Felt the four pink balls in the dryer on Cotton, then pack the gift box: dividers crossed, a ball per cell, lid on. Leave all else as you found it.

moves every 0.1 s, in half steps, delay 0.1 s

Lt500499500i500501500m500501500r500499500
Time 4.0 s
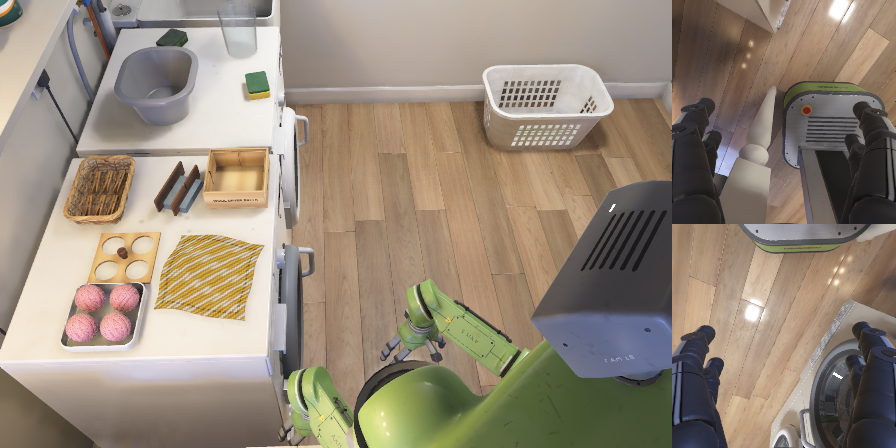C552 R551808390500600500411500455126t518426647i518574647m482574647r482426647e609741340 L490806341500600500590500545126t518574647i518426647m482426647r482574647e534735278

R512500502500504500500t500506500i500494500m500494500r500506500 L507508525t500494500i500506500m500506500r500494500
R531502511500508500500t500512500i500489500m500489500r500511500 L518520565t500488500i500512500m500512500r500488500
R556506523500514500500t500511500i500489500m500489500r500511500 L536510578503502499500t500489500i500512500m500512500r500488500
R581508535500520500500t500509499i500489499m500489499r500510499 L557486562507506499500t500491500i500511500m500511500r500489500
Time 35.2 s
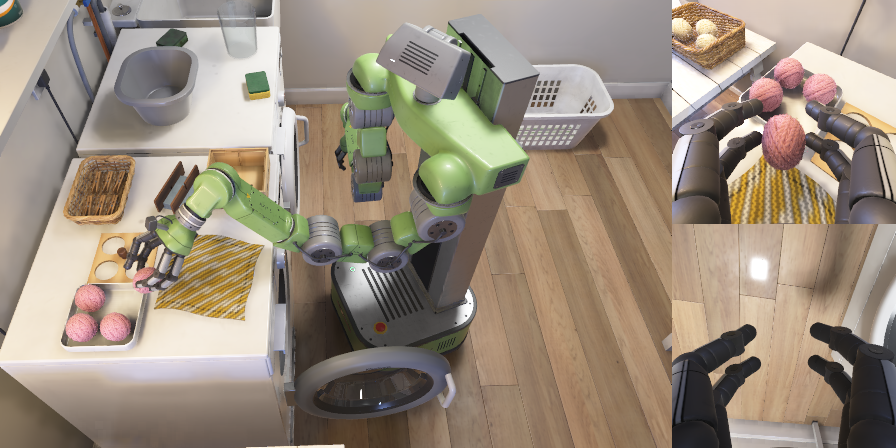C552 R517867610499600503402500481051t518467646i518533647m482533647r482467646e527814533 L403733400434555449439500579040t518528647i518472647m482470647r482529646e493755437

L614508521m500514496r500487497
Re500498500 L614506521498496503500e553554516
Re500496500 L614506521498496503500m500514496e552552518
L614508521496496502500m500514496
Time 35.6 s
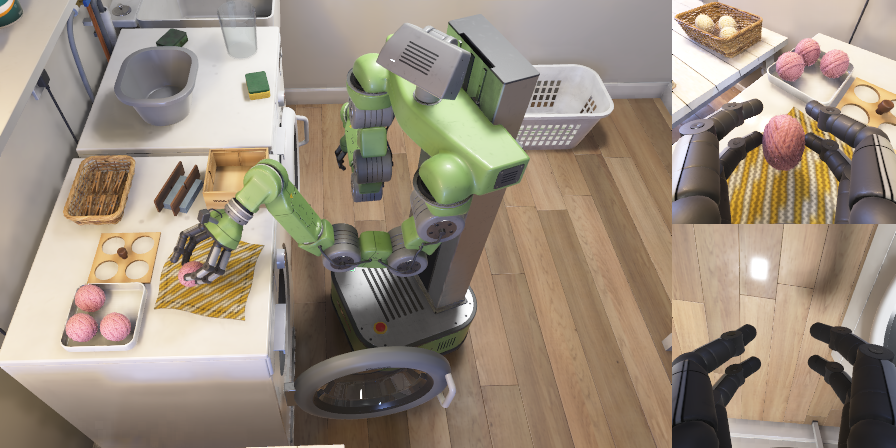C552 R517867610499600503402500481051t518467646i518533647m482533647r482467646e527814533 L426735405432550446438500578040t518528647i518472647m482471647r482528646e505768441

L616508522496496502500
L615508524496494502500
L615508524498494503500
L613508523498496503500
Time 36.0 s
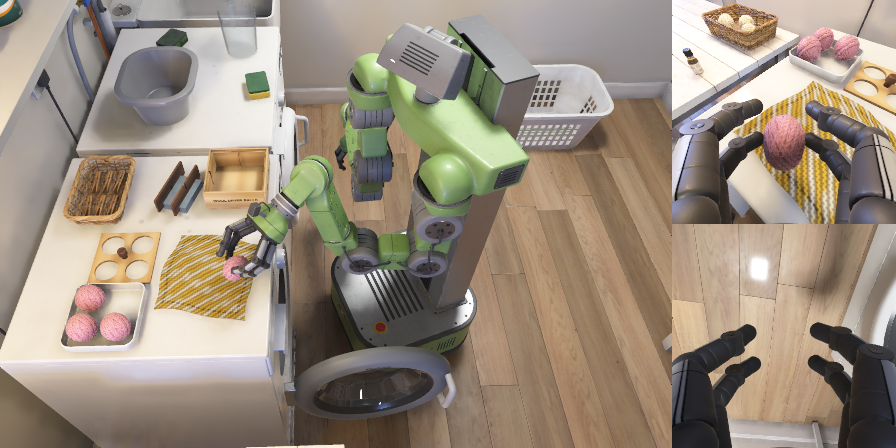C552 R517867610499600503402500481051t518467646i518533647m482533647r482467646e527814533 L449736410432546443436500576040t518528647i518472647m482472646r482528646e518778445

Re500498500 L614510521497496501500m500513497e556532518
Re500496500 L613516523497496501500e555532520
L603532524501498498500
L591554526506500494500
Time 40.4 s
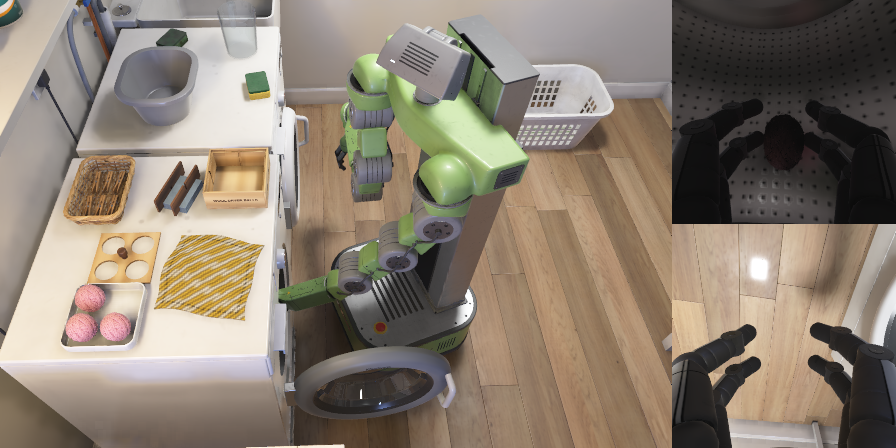C552 R517867610499600503402500481051t518467646i518533647m482533647r482467646e527814533 L414904450431572498497500600040t518528647i518472647m482472647r482528647e516809448

Lt500503500i500497500m500506498r500494498
Lt500508500i500492500m500499499r500501499
Lt500511500i500489500m500495499r500505499
Lm500493500r500507500
Lm500492500r500508500
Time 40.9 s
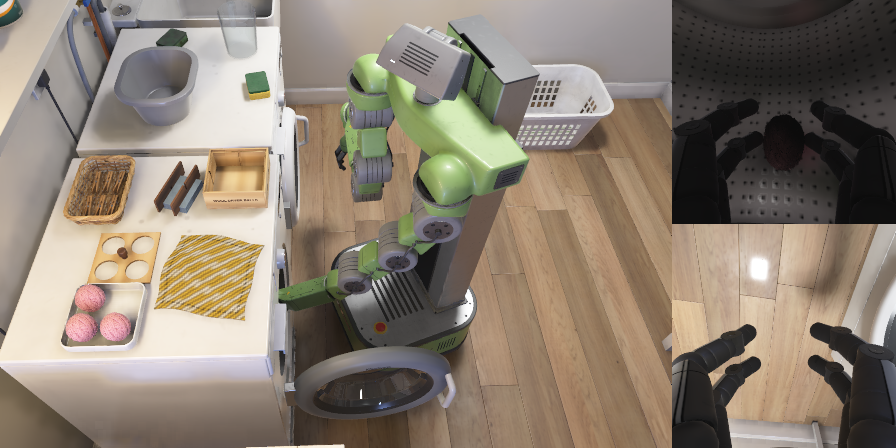C552 R517867610499600503402500481051t518467646i518533647m482533647r482467646e527814533 L414904450431572498497500600053t518535647i518466647m482470646r482530646e516809448

Lr500507501
Lm500495501
Lm500497500
Lr500501500
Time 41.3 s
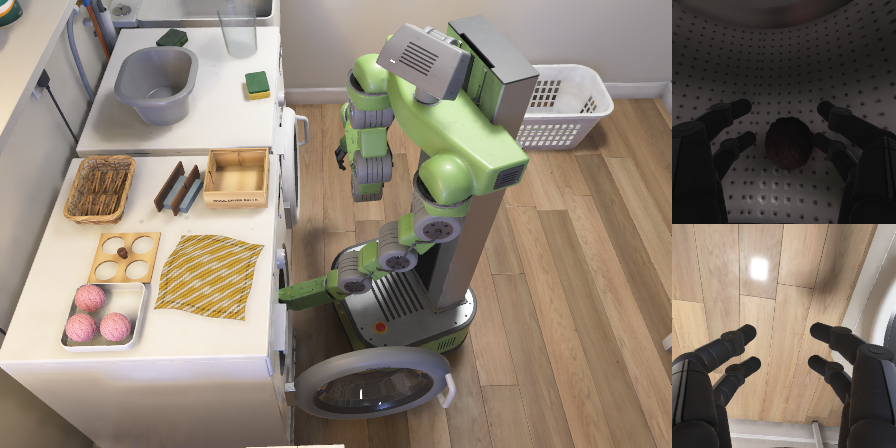C552 R517867610499600503402500481051t518467646i518533647m482533647r482467646e527814533 L414904450431572498497500600062t518539647i518461647m482462647r482538647e516809448

hold
hold
hold
hold
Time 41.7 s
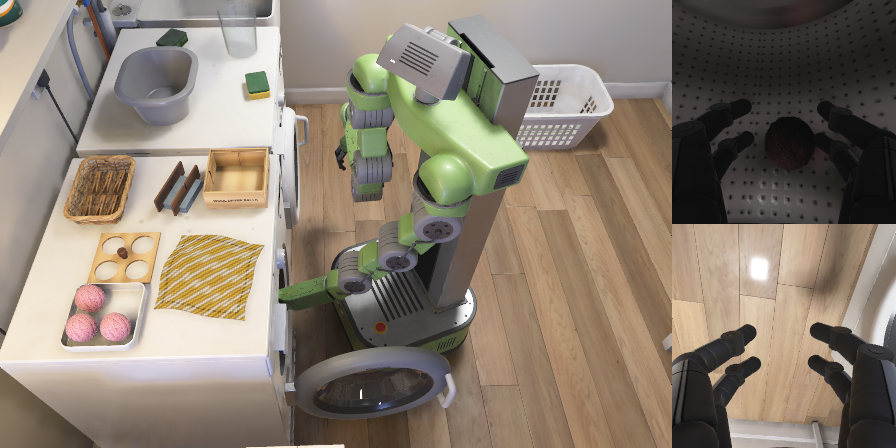C552 R517867610499600503402500481051t518467646i518533647m482533647r482467646e527814533 L414904450431572498497500600062t518539647i518461647m482461646r482540647e516809448

L500500500
hold
L500500500
Lr500499500
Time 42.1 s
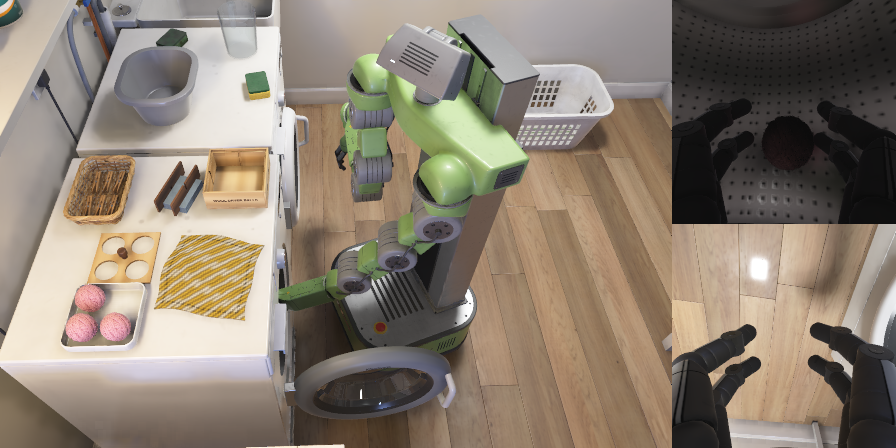C552 R517867610499600503402500481051t518467646i518533647m482533647r482467646e527814533 L414904450431572498497500600062t518539647i518461647m482461646r482540647e515809448

hold
hold
L501486498t500506500i500494500m500494501r500505500
L505468499t500512500i500488500m500488500r500512499
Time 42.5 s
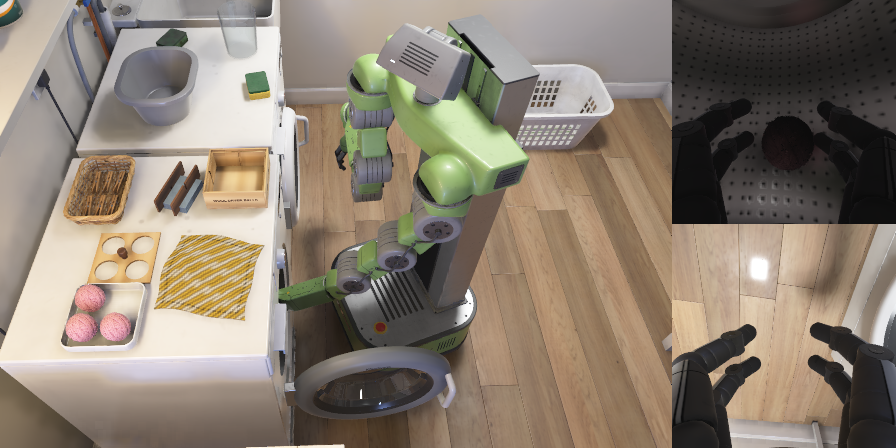C552 R517867610499600503402500481051t518467646i518533647m482533647r482467646e527814533 L414904450431572498497500600062t518539647i518461647m482461646r482540647e515809448

L526450494m500489500
L555438485r500508500
Re500498500 L582438478501500503500r500503500e633544488
L595444474
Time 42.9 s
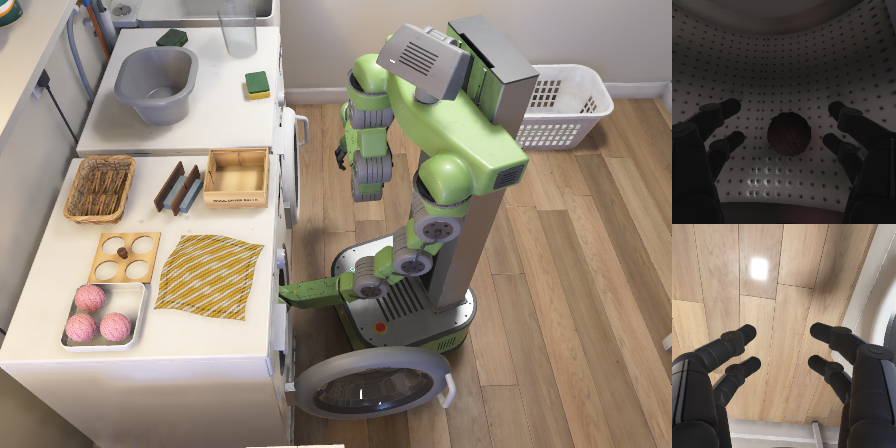C552 R517867610499600503402500481051t518467646i518533647m482533647r482467646e527814533 L419895449431572498497500600084t518550647i518450647m482450647r482551646e531815447

L602450471
L600448470
L597446470501498503500
L595442471500498504500
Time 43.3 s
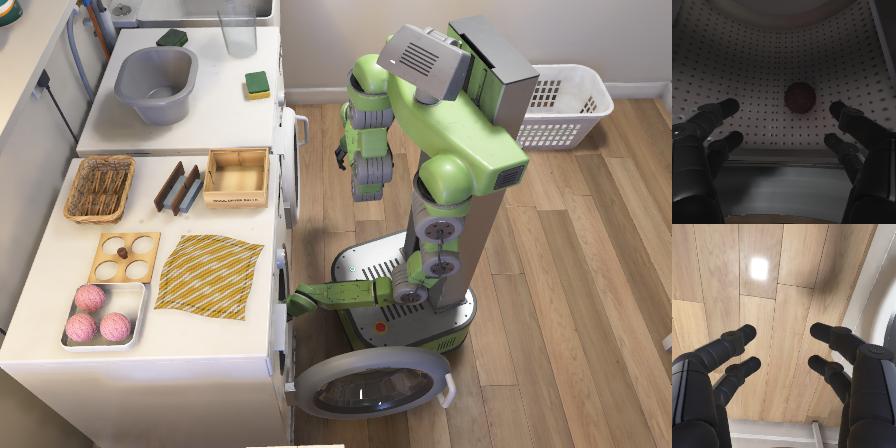C552 R517867610499600503402500481051t518467646i518533647m482533647r482467646e527814533 L439884444430572498497500600086t518551647i518449647m482449647r482551646e557819445

L592436472498496503500
L588430472499496502500
L582426473501494503500
L579422474501492503500
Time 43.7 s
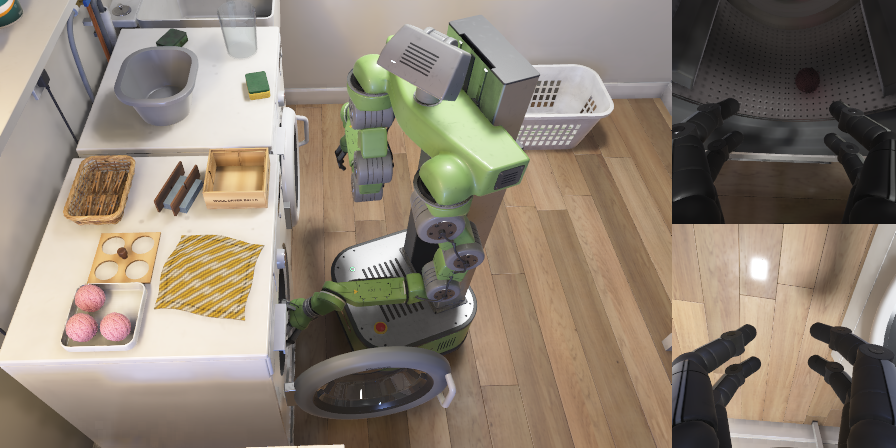C552 R517867610499600503402500481051t518467646i518533647m482533647r482467646e527814533 L458871438429570497495500600086t518551647i518449647m482449647r482551646e579816447

L573418473499490502500
L564410472499488502500
L553404472499484502500
L541398473500482500500
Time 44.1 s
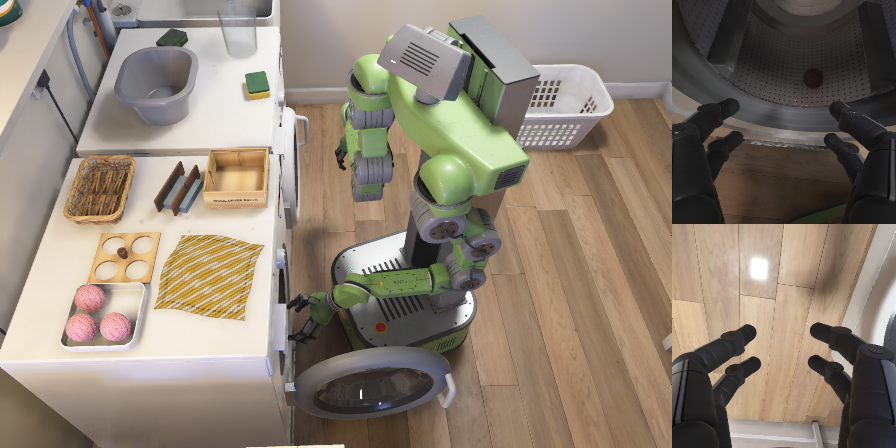C552 R517867610499600503402500481051t518467646i518533647m482533647r482467646e527814533 L474853433428569492489500599086t518551647i518449647m482449647r482551646e594809451

L528394472500480500500
L519390471500476500500
L511390472500474500500
L509388473498474499500
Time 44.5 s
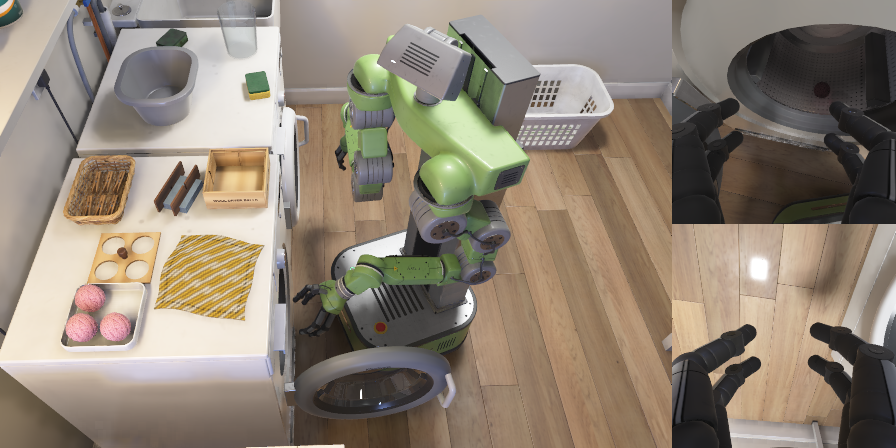C552 R517867610499600503402500481051t518467646i518533647m482533647r482467646e527814533 L480831427430569483476499597086t518551647i518449647m482449647r482551646e598804453

L506388473499474497500
L506386473501474498500
L508386474500474500500
L508388474500474500500
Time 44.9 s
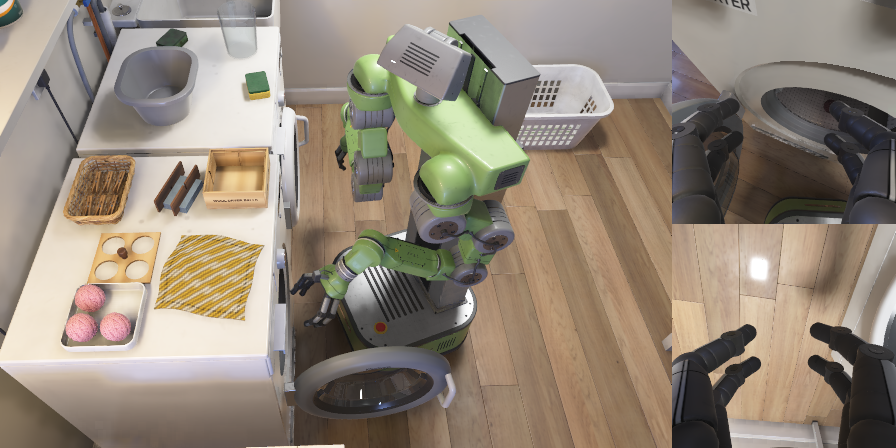C552 R517867610499600503402500481051t518467646i518533647m482533647r482467646e527814533 L483805421435570470457499590086t518551647i518449647m482449647r482551646e587800449

L507388476499476502500
L506388478496480502500
L503388483493484508500
L501386487491490511500
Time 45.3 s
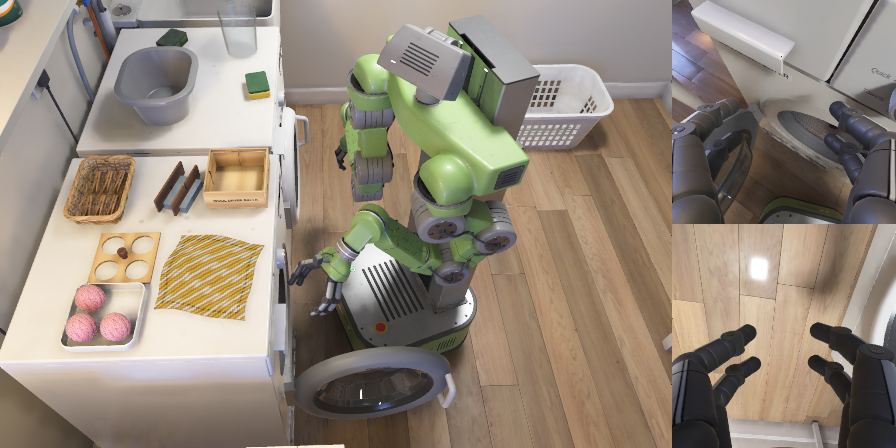C552 R517867610499600503402500481051t518467646i518533647m482533647r482467646e527814533 L484782416440568459444500583086t518551647i518449647m482449647r482551646e575793446

L500386491488494516500
L498388496485498522500
L489390496484500523500
L473394491483504522500
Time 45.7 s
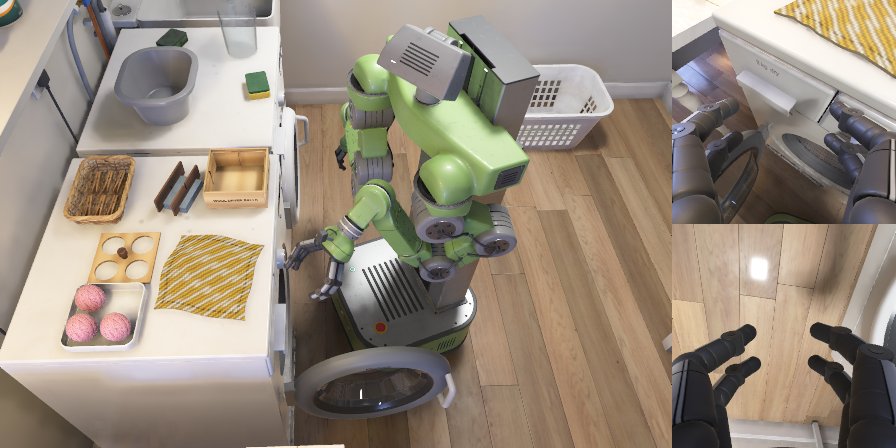C552 R517867610499600503402500481051t518467646i518533647m482533647r482467646e527814533 L484761415434558452441500580086t518551647i518449647m482449647r482551646e568788445

L450408483486506517500
L425430474491506511500
L407454465498508503500
L398474460501508498500
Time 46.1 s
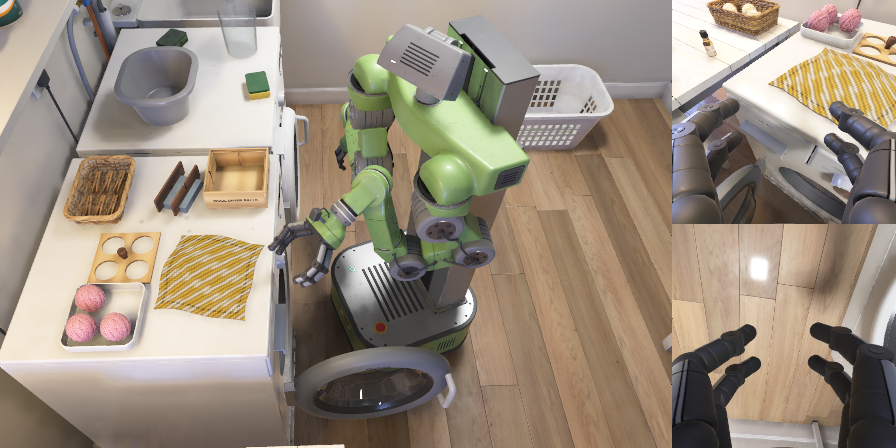C552 R517867610499600503402500481051t518467646i518533647m482533647r482467646e527814533 L474741411427546449443500582086t518551647i518449647m482449647r482551646e546785444

L395488458503508495500
L392494459503508495500
L392496459503510495500
L392496459503510495500
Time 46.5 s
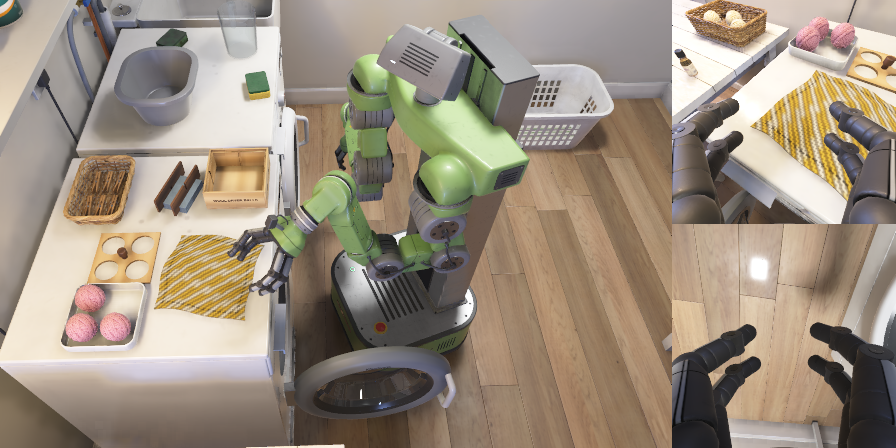C552 R517867610499600503402500481051t518467646i518533647m482533647r482467646e527814533 L452737403426549454448501585086t518551647i518449647m482449647r482551646e530776439

L392496459504508493500
L392496459504508493500
L392496459503508495500
L393496457505508496500
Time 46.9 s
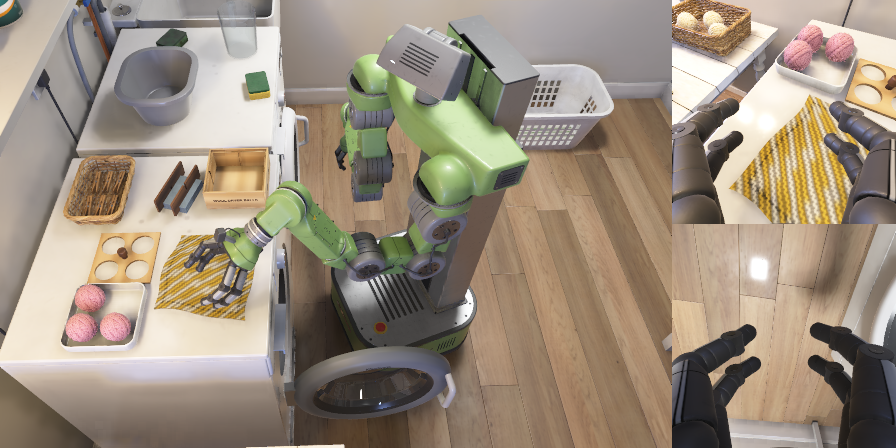C552 R517867610499600503402500481051t518467646i518533647m482533647r482467646e527814533 L429736395427555460453501588086t518551647i518449647m482449647r482551646e517765432

L393496457505508496500
L392496459503508495500
L394496460503508495500
Re500498500 L395496458503508495500e419450461
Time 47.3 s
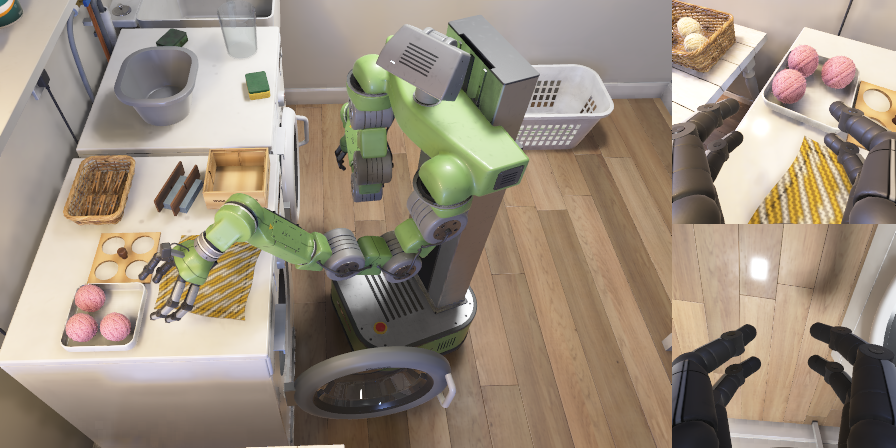C552 R517867610499600503402500481051t518467646i518533647m482533647r482467646e527814533 L407735386428560466458501591086t518551647i518449647m482449647r482551646e503752425

L411498466505508496500
L434500474504506498500
L462500485
hold
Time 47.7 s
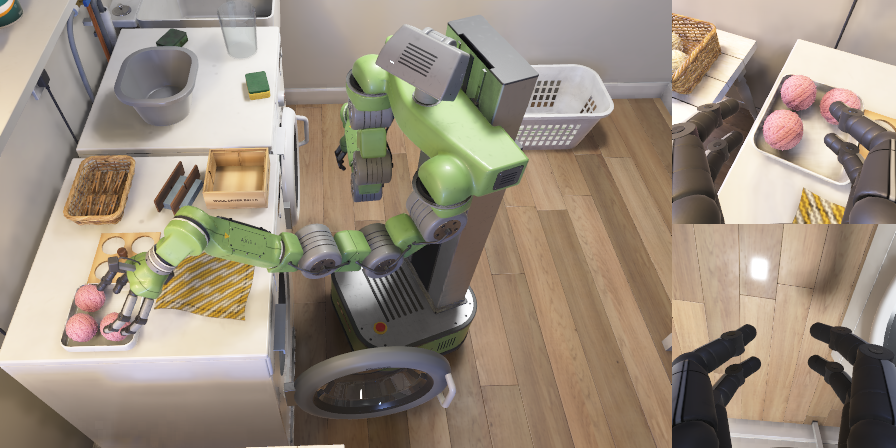C552 R517867610499600503402500481051t518467646i518533647m482533647r482467646e527814533 L388734379429565471462500593086t518551647i518449647m482449647r482551646e491739419

hold
L501504498
hold
hold
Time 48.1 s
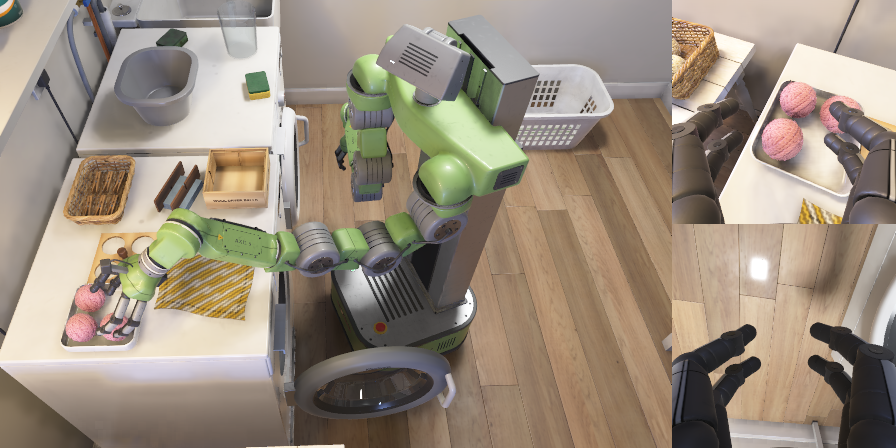C552 R517867610499600503402500481051t518467646i518533647m482533647r482467646e527814533 L387734379429564472463500593086t518551647i518449647m482449647r482551646e490738419

hold
L502500501
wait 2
L503502499t500498500m500501500r500499500
L501512498t500492500i500506500m500506500r500493500
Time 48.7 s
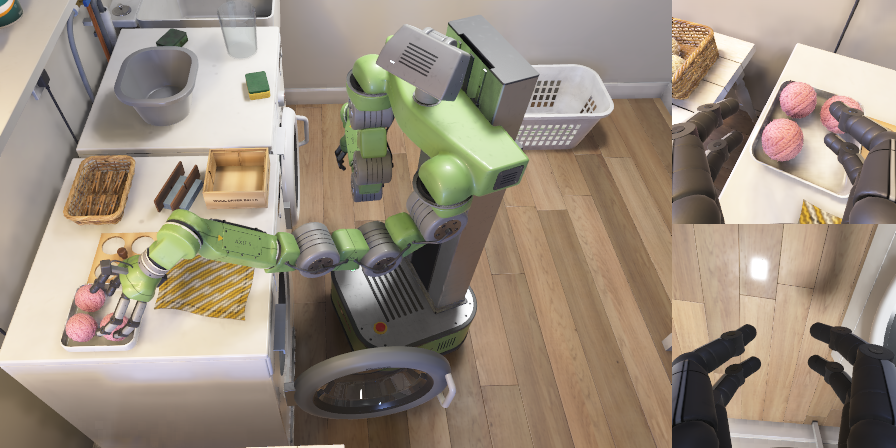C552 R517867610499600503402500481051t518467646i518533647m482533647r482467646e527814533 L386734379429564472463500593086t518551647i518449647m482449647r482551646e490738419

L497522498t500487500i500511500m500512500r500488500
L493534496t500490500i500511500m500512500r500487500
L489540496t500494500i500512500m500512500r500488500
L491540495t500496500i500512500m500512500r500488500
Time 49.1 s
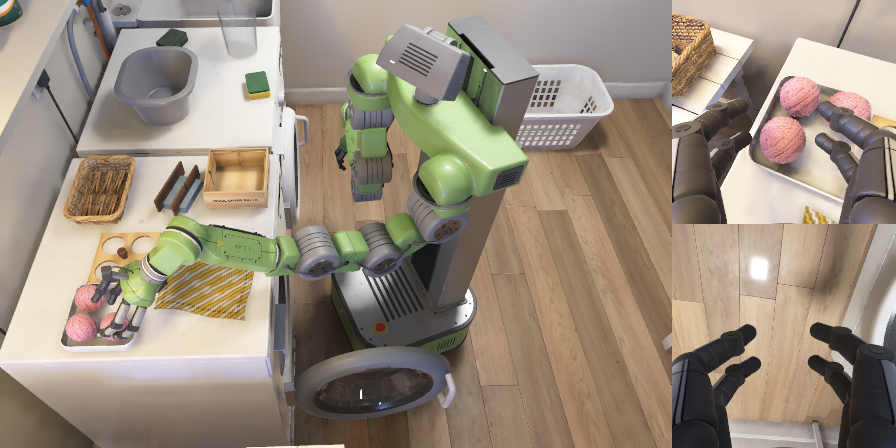C552 R517867610499600503402500481051t518467646i518533647m482533647r482467646e527814533 L385740378429564472463500593064t518539647i518459647m482460647r482540646e490741418

L493530496t500492500i500511500m500510500r500490500
L498516499t500494500i500505500m500505500r500495500
Lt500495500i500504500m500499500r500501500
Lt500498499i500504499m500504499r500497499
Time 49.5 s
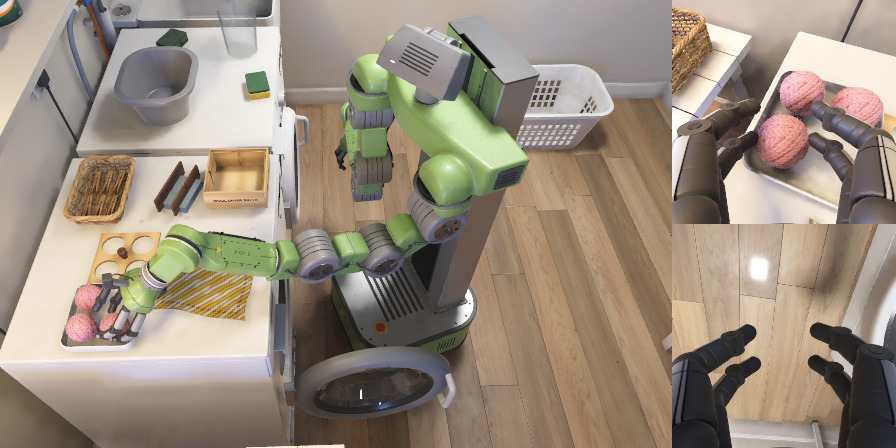C552 R517867610499600503402500481051t518467646i518533647m482533647r482467646e527814533 L384744378428564471463500593046t518532647i518470647m482466647r482534647e490745418

Lt500491497i500514496m500514497r500486497
Lt500485495i500523492m500526493r500475493
Lt500482495i500525491m500532491r500470491
Lt500490497i500514495m500529492r500473492
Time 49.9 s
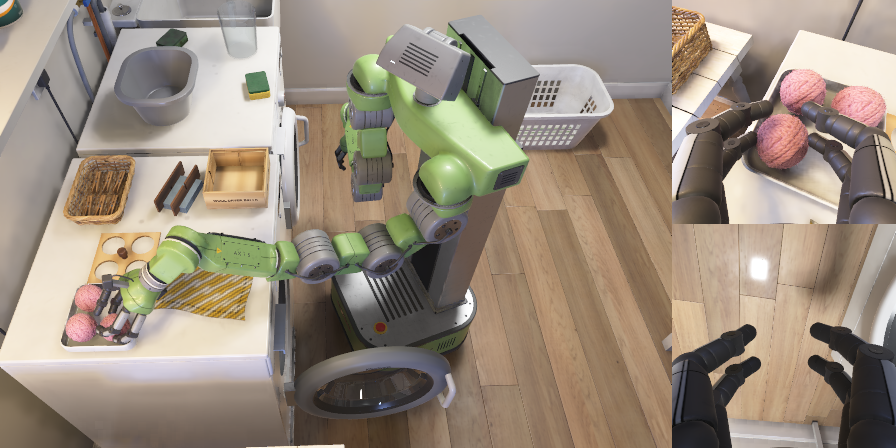C552 R517867610499600503402500481051t518467646i518533647m482533647r482467646e527814533 L384745377429564471463500593018t518520643i518486642m482467646r482532646e490745418

Lt500511504i500482506m500505500r500496500
Lm500505501r500496501
Lr500495501
Li500491502m500506500
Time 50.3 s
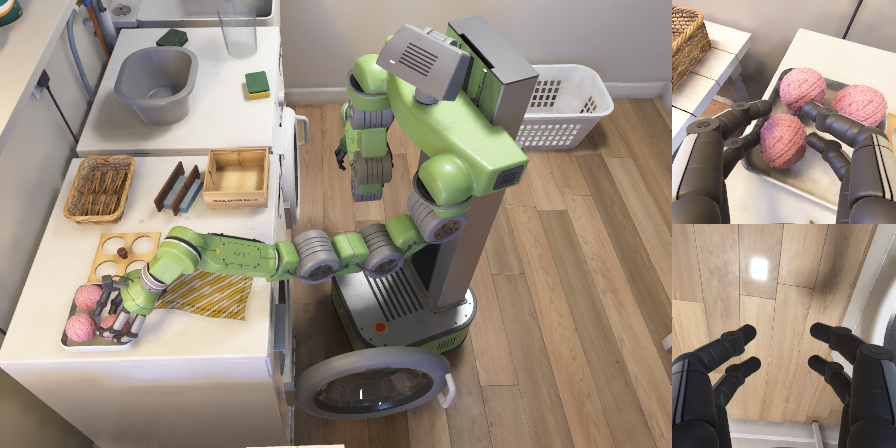C552 R517867610499600503402500481051t518467646i518533647m482533647r482467646e527814533 L384745378429564472463500593033t518526646i518477646m482468647r482532647e490745418

Lm500507499r500493499
L504490500r500493499
L510470503m500508499r500492499
L529450510
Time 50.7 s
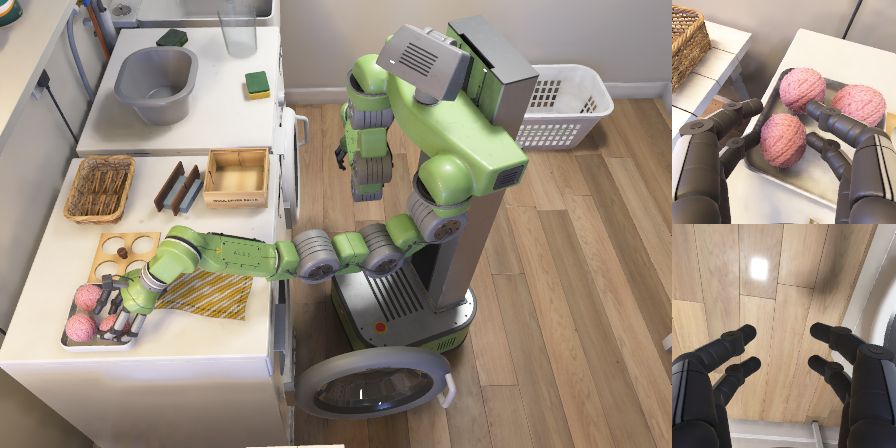C552 R517867610499600503402500481051t518467646i518533647m482533647r482467646e527814533 L384745378429564472463500593040t518528646i518472647m482469647r482531647e490745418

L555442520499496502500m500509498r500491498
L582454526497492505500
L599478533496490507500m500509498r500490498
L609502535497490505500m500509498r500490498
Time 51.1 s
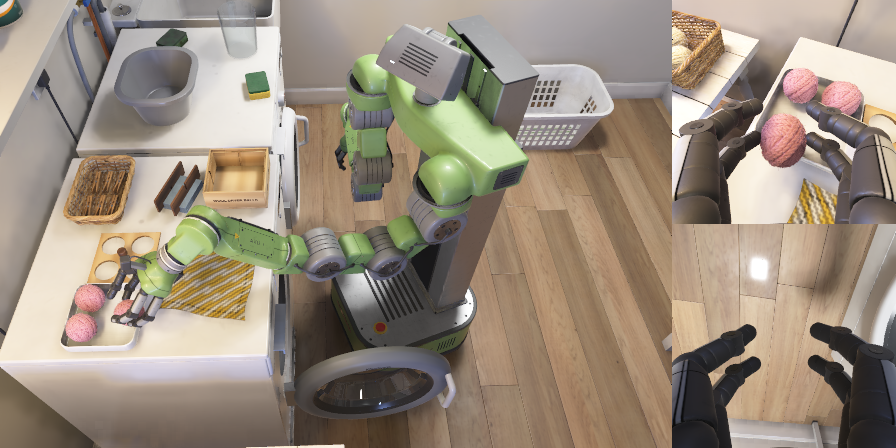C552 R517867610499600503402500481051t518467646i518533647m482533647r482467646e527814533 L396735382428562468460500591040t518528646i518472647m482470647r482531647e494746421

L613508537497488505500m500510497
L614508538495488504500r500489497
L614506538495488504500m500510497
L613506537497488505500
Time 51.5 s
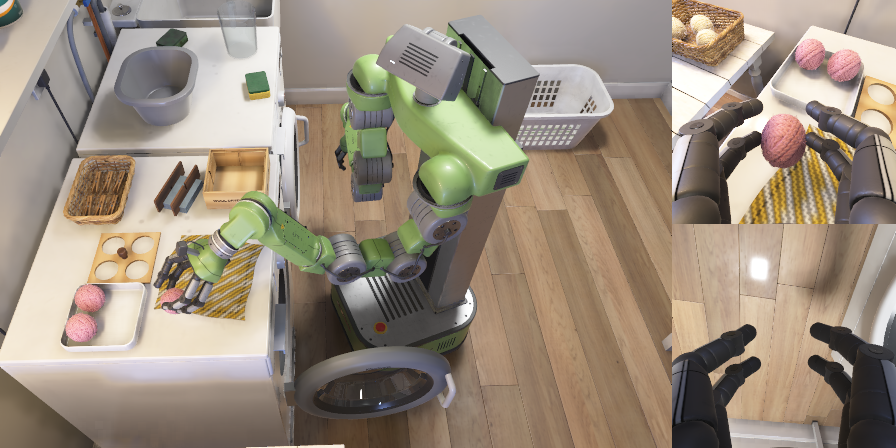C552 R517867610499600503402500481051t518467646i518533647m482533647r482467646e527814533 L419736389428557460453501588040t518528646i518472647m482470647r482530647e506761427

L613508537497488505500m500511497r500489497
L613508537497488505500
L612508538497488505500r500489497
L613508537497486505500m500511498
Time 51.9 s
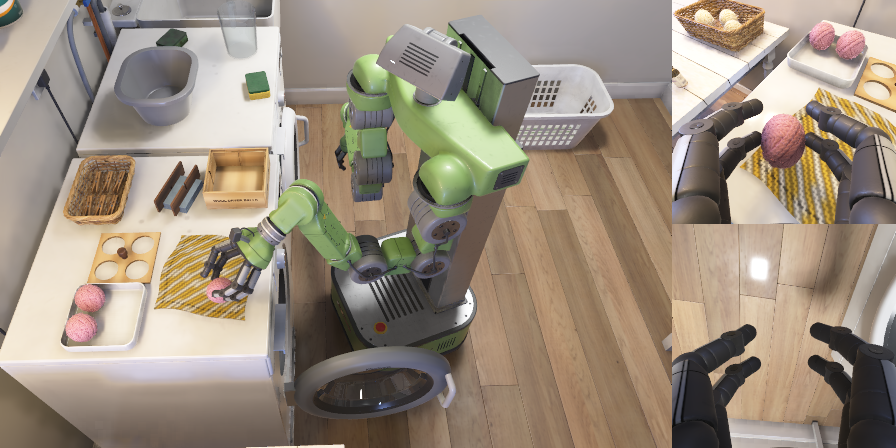C552 R517867610499600503402500481051t518467646i518533647m482533647r482467646e527814533 L442737397428552453446501584040t518528646i518472647m482471646r482529647e520772434

L613508537497486505500
L613508537497488505500m500512498
L613510537495488504500r500489498
L607522538
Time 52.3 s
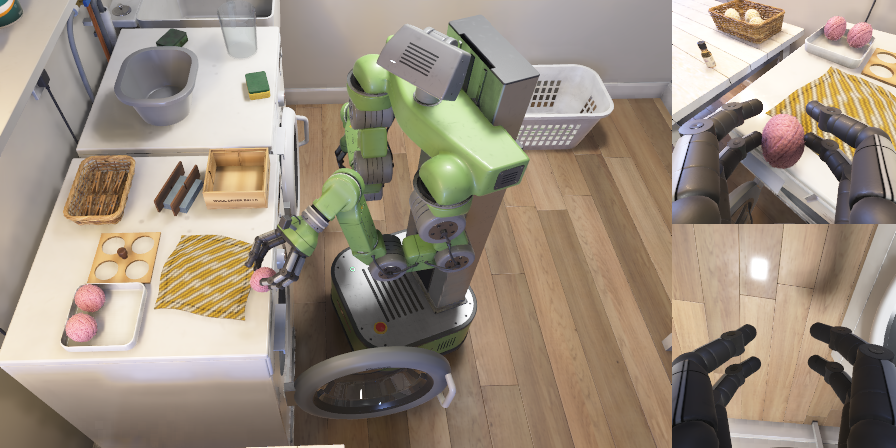C552 R517867610499600503402500481051t518467646i518533647m482533647r482467646e527814533 L465739405430547446439500579040t518528646i518472647m482471647r482528646e535780441

L598540542503496495500
L576562544509502489500
L548584541514510480500
L524600539517516475500
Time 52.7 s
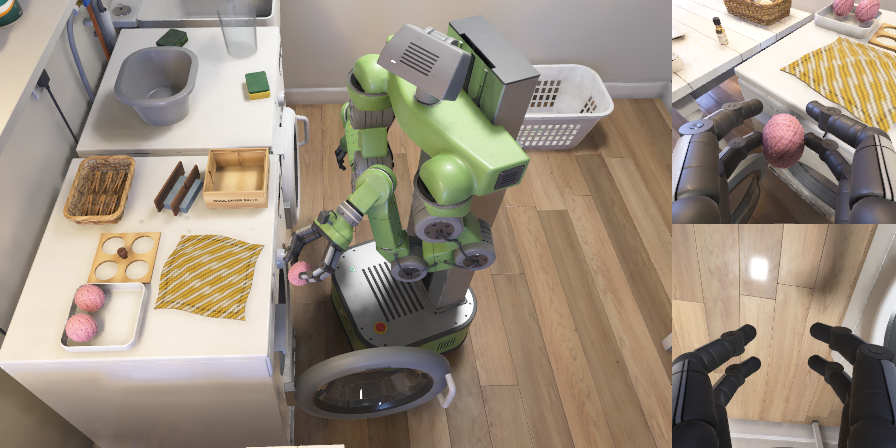C552 R517867610499600503402500481051t518467646i518533647m482533647r482467646e527814533 L483749413432550446438501579040t518528646i518472647m482472647r482528647e550788446

L508608534519518474500
L500610532517520478500r500489497
L498610529514520480500
L495612525509520484500
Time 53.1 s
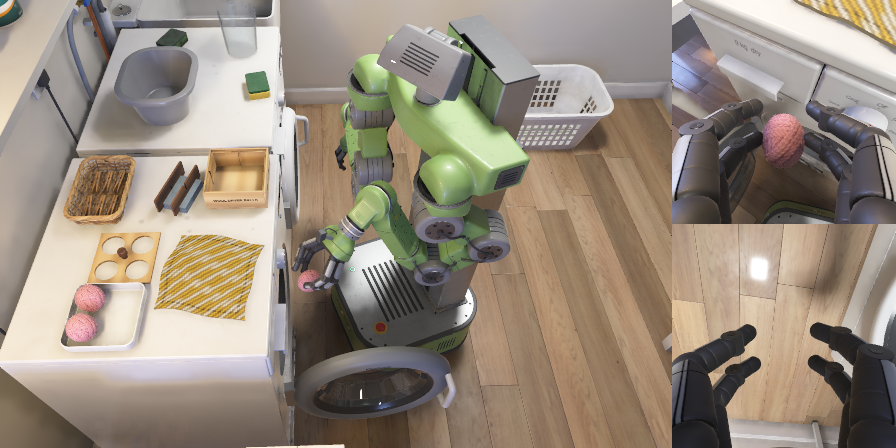C552 R517867610499600503402500481051t518467646i518533647m482533647r482467646e527814533 L484771421436566462450501586040t518528646i518472647m482472647r482528647e566793445

L494614522506518490500
L494614519503518495500
L495614518502518497500
L495612518502518497500
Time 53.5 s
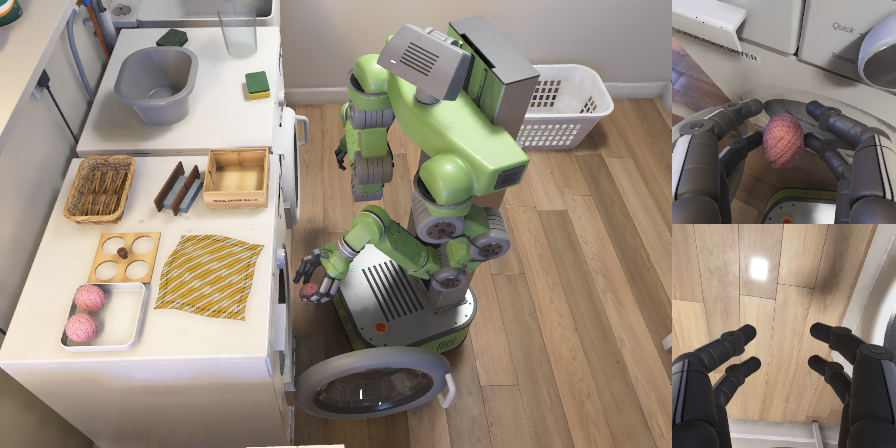C552 R517867610499600503402500481051t518467646i518533647m482533647r482467646e527814533 L483795426436572473461501592040t518528646i518472647m482472647r482528646e578801446

L493612517502516497500m500511497
L493614517501516498500r500489498
L495614518501518498500
L492612518501518498500
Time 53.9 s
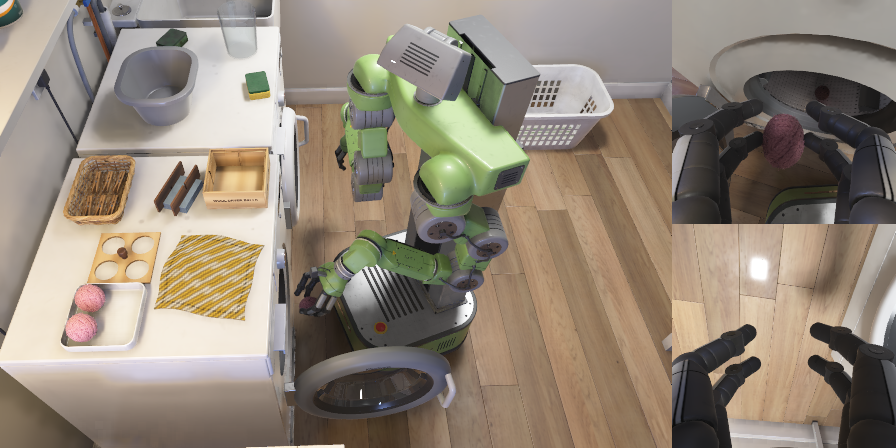C552 R517867610499600503402500481051t518467646i518533647m482533647r482467646e527814533 L482819430435573481473501596040t518528646i518472647m482472646r482528646e590806448

L487612518501516498500
L479610516501516498500
L470608517502516501500
L456604516501514503500
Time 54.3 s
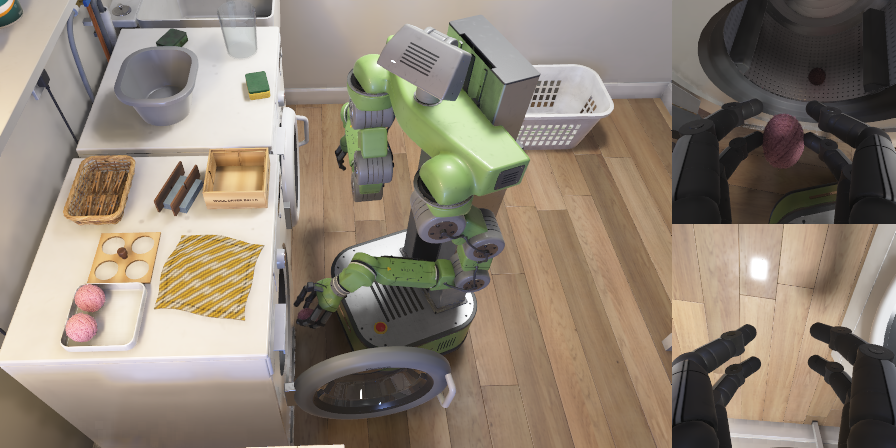C552 R517867610499600503402500481051t518467646i518533647m482533647r482467646e527814533 L478843434434574489484501599040t518528646i518472647m482472646r482528647e595808449

L444598517501512503500m500510498r500490498
L433592517501510503500
L426584517501508503500
L418578515500508504500r500490497
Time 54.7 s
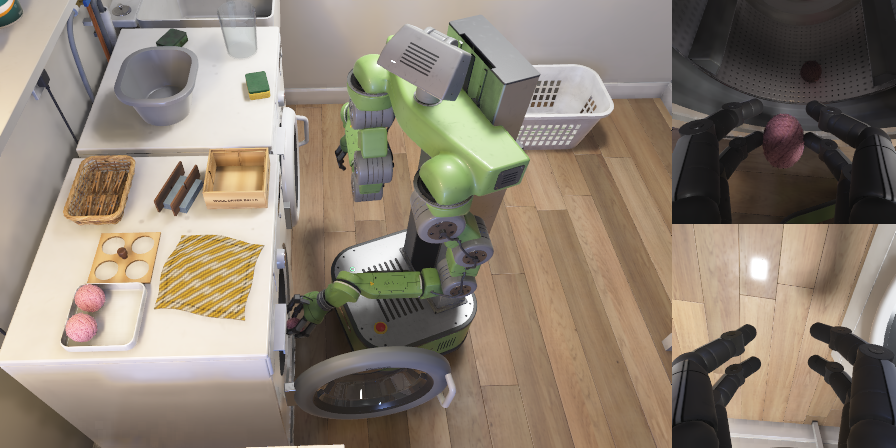C552 R517867610499600503402500481051t518467646i518533647m482533647r482467646e527814533 L466863437432573494492500600040t518528646i518472647m482472647r482528647e587814448

L412576512500506504500
L408570503500504504500
L404564494501504503500
L402556483m500510498
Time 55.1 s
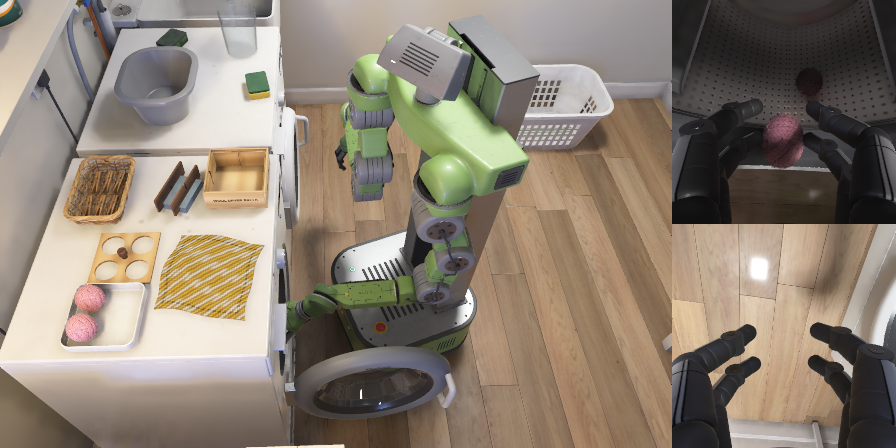C552 R517867610499600503402500481051t518467646i518533647m482533647r482467646e527814533 L448879439430571497496501600040t518528646i518472647m482472647r482527646e570819446

L400550473r500491498
L399546468
L397544467501500498500
L407544470
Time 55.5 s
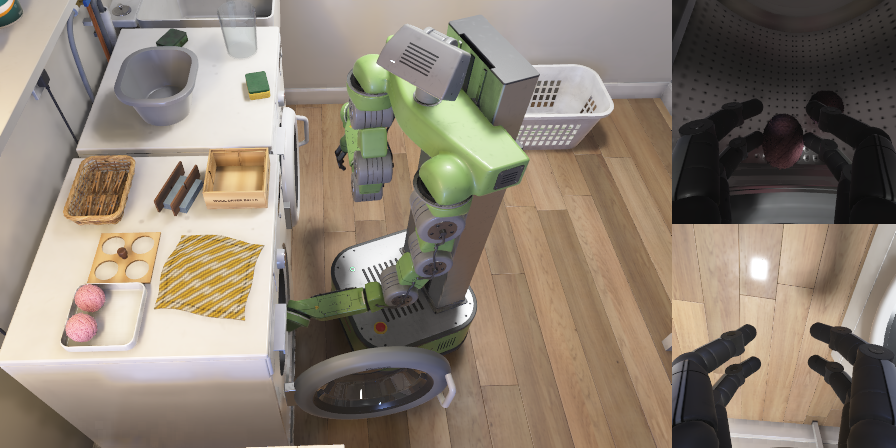C552 R517867610499600503402500481051t518467646i518533647m482533647r482467646e527814533 L428891433430571498497500600040t518528646i518472647m482472647r482527646e547819444

L428548477m500509497
L455548486
L475542495r500492498e411452486
L489528499
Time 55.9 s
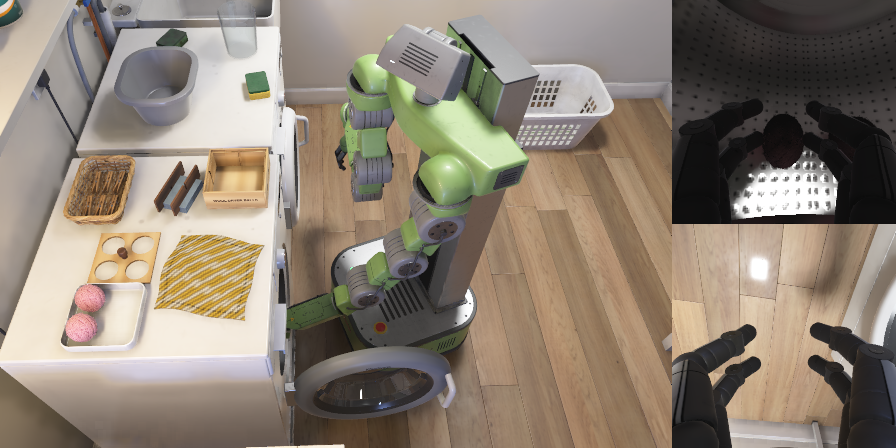C552 R517867610499600503402500481051t518467646i518533647m482533647r482467646e527814533 L415901429430572498497500600040t518528646i518472647m482472646r482527646e523813440

L497512498
Lm500509498
hold
hold
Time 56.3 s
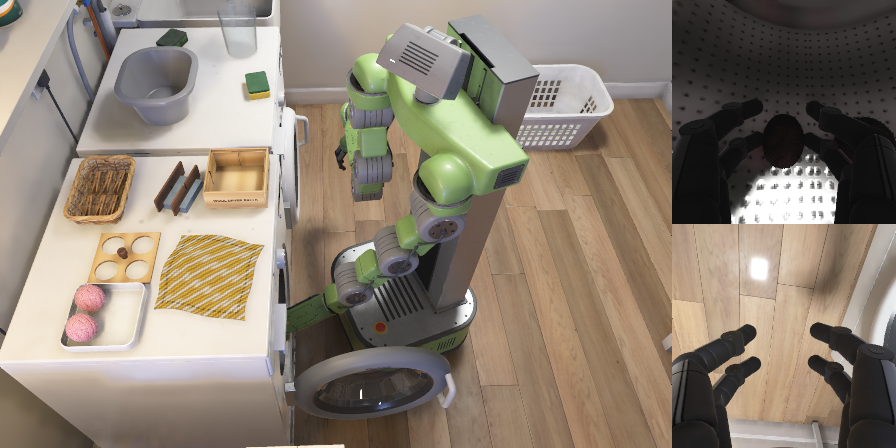C552 R517867610499600503402500481051t518467646i518533647m482533647r482467646e527813533 L414904429430572498497500600040t518528646i518472647m482472646r482528646e514807438

hold
hold
L499496502m500509499
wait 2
Lm500509498
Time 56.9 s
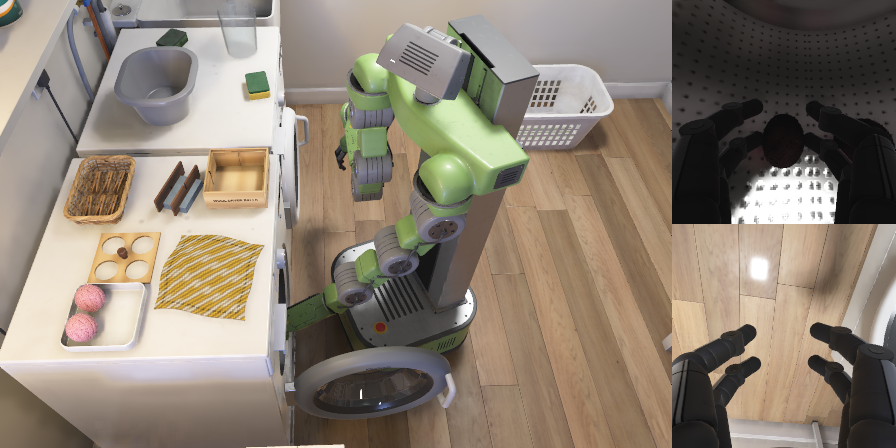C552 R517867610499600503402500481051t518467646i518533647m482533647r482467646e527813532 L414904429430572498497500600040t518528646i518472647m482472647r482528646e514807438

hold
Lt500503500i500497500m500506498r500495499
Lt500508500i500491500m500499499r500502499
Lt500510500i500489500m500494499r500506499
Lm500493499r500508499
Lm500492500r500508500
